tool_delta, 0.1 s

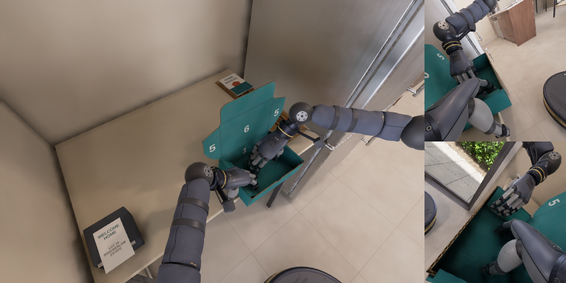R 187 657 399, -2 100 3, -84 0 -55, 80, tips 15 1 125, 20 95 126, 4 97 125, -13 97 122, -27 97 106. L 88 645 273, 18 98 -11, -83 10 -54, 86, tips 15 4 124, 21 -97 125, 4 -98 125, -12 -98 122, -28 -99 105. Base. Camera 1474, -1 79 61, 100 2 0

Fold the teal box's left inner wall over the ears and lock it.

R502495521503501500505t500497499i501502500m500500500r500500500l500502498 L496501504496503500499t500501500i500501501m500502501r500500500l500499500
